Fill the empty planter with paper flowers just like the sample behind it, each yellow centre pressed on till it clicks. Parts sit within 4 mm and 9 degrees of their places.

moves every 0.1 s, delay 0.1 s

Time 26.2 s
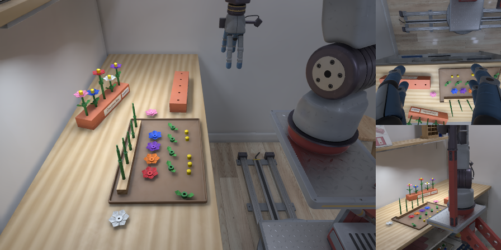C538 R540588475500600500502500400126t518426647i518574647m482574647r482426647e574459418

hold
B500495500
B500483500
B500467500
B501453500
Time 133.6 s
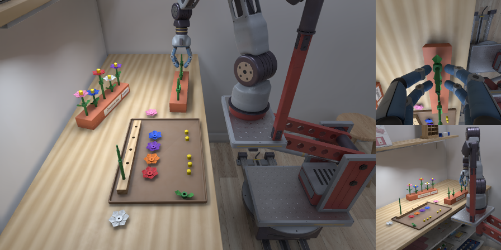C538 R492634560500598483600500496026t518479647i518521647m482521647r482479647e536507519

Rt500499500
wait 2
R500496500t500497500i500503500m500503500r500497500
R500490500
R500482500t500497500m500503500r500497500
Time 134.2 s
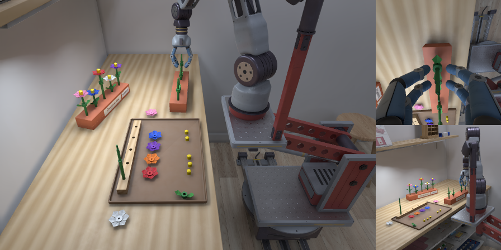C538 R492633560500598483600500496031t518476647i518524647m482523647r482477647e537507519

R500475500
R500473500
R500475500
R499480495
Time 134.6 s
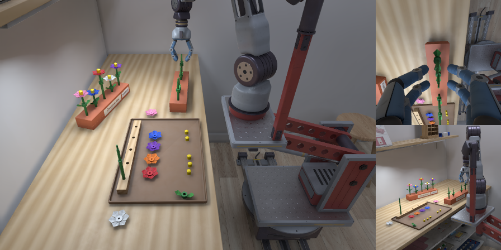C538 R492623560500599483600500496036t518474647i518526647m482526647r482474647e541504514

R498484489500499500500
R495488479500498500500
R493489469500496500500
R491491459499493500500
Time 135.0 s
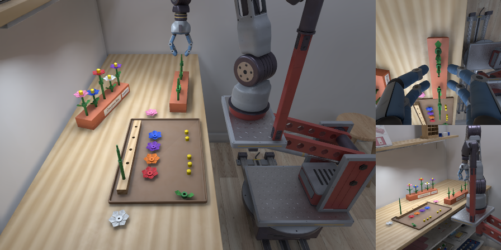C538 R491616555500599483600500498036t518474647i518526647m482526647r482474647e544502508

R490491452499489500500
R489492448500486500500
R489493447500485500500
R488495447499485500500
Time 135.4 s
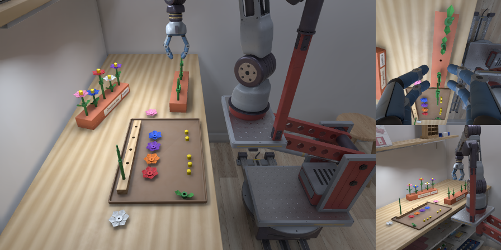C538 R487612535503599483599500513036t518474647i518526647m482526647r482474647e548499498

R488496447499485500500
R488496447499484500500
R489496447499484500500
R489497446499485500500
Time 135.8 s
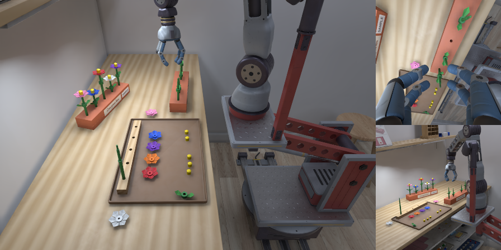C538 R482610512507599485593499536036t518474647i518526647m482526647r482474647e550498490

R488497446499485501500
R488497447499484501500
R488497447499484500500
R488498446499485500500
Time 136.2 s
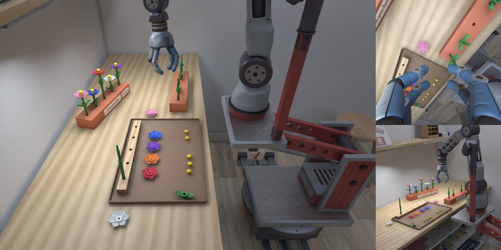C538 R477609489510599487582500557036t518474647i518526647m482526647r482474647e550498486

R488498446499485500500
R488499447499484500500
R488499447499484500500
R488499446499485500500
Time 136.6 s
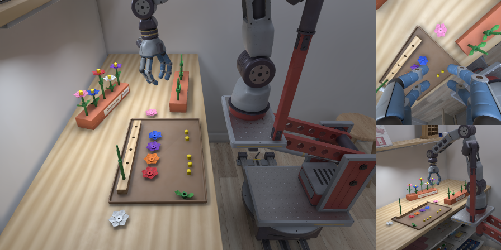C538 R472608466513599489567499574036t518474647i518526647m482526647r482474647e545499481

R488499446499485500500
R488500447499484500500
R489500447499484500500
R489500446499485500500
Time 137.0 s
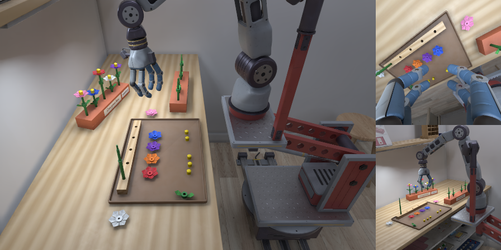C538 R467608443516598493547499588036t518474647i518526647m482526647r482474647e536501473

R488500446499485500500
R489501447499485500500
R489502447499485500500
R489502447499486500500
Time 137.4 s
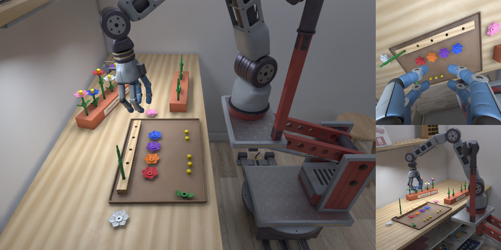C538 R463608419517598496526499597036t518474647i518526647m482526647r482474647e527506462

R489504448500487500500
R490505453500490501500
R491506459499494500500
R494507468499497500500
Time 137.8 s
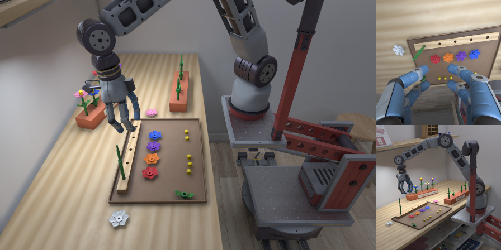C538 R458609397517598500507499600036t518474647i518526647m482526647r482474647e518514449

R495509476
R497508486
R498507494
R500504498
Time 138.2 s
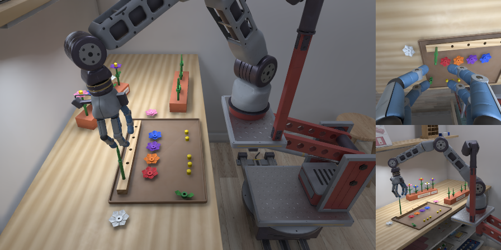C538 R456612386518598500504499600036t518474647i518526647m482526647r482474647e514520442

R500502499
hold
hold
hold
R500507499500499500500t500504500i500496500m500496500r500504500
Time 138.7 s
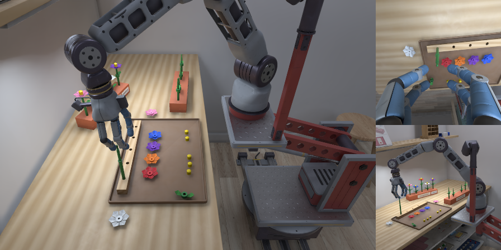C538 R456613386517598499504500600036t518474647i518526647m482526647r482474647e514520442

R501515498t500506500i500494500m500495500r500505500
R501520499t500506500m500495500r500505500
R501519499t500506500i500494500m500495500r500505500
R500516500t500506500i500494500m500495500r500505500
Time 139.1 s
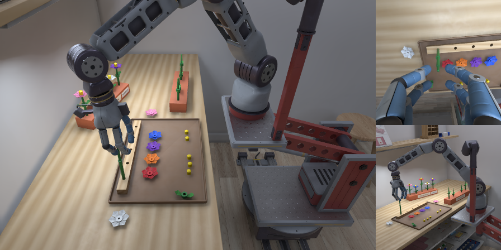C538 R456620385517598500503500600025t518479647i518521647m482522647r482478647e512522441

R500510500t500506500i500494500m500495500r500505500
R500504500t500506500i500494500m500495500r500505500
Rt500506500i500494500m500495500r500505500
R500500500t500506500i500494500m500495500r500505500
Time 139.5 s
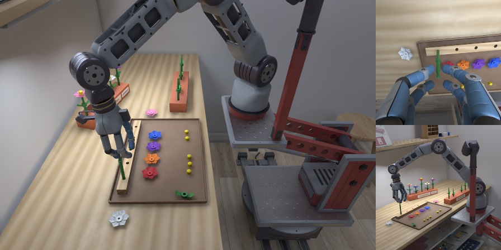C538 R456623385518598500503500600011t518487647i518514647m482516647r482484647e511523440

Rt500506500i500494500m500495500r500506500
Rt500501500i500499500m500494500r500506500
Ri500499499m500494500r500506500
Rt500500499m500494500r500506500
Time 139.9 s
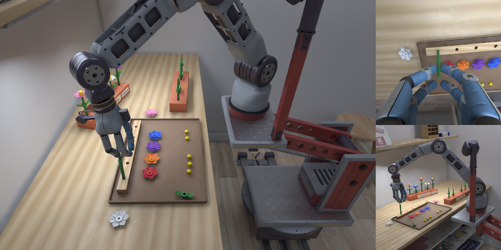C538 R456623385517598500503500600006t518490648i518512648m482510647r482490647e511523440

R500500500t500503498i500496498m500498499r500502499
R500496500t500505498i500494498m500498498r500502498
R500491500r500502498
R500483500
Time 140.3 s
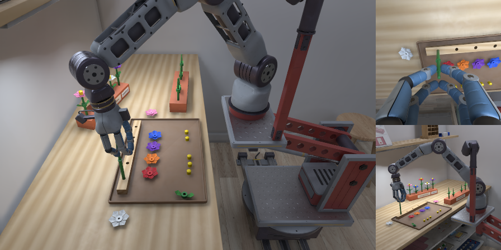C538 R456622385517598500503500600004t518491647i518511647m482507646r482493646e511523440

R500479500
R500480503
R501483508500499500500
R503484517500498500500
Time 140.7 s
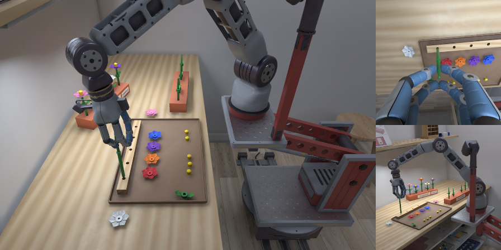C538 R456614386517598499503500600004t518491647i518511647m482507646r482493646e513521441

R505486528500496500500
R506487540500492500500
R507487548500487499500
R507487552500484499500
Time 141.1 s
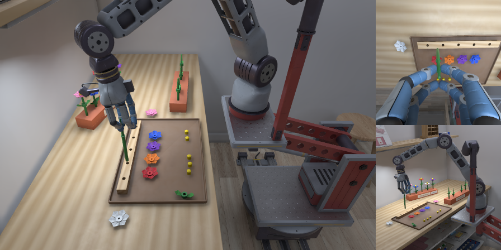C538 R458608400517599501494500600004t518491647i518511647m482507646r482493646e518514449

R507488553500482500500
R507490554501482500500
R506491554501482500500
R506491555501482500500
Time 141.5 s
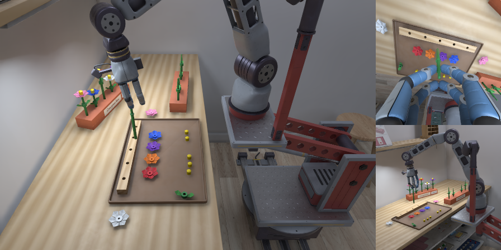C538 R461603423517598505468500595004t518491647i518511647m482507646r482493646e526507461

R507491555500482500500
R507492554500481500500
R508493554501481500500
R508494554501482500500
